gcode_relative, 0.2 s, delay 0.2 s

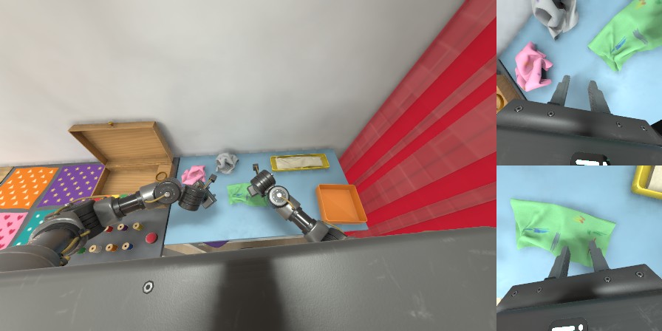R 459 -86 83, 29 0 -96, 38 -92 11, 36. L 452 145 116, 47 -11 -87, -75 -57 -33, 36. Base. Head -5 57. Camera 119 -6 838, 54 -5 -84, -9 -100 0

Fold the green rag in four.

T1 G91 G1 X5.9 Y8.6 Z-0.5 A1.0 B3.4 C-6.4 S39.2
T2 G91 G1 X4.1 Y8.0 Z1.7 A-0.4 B2.0 C3.9 S35.8
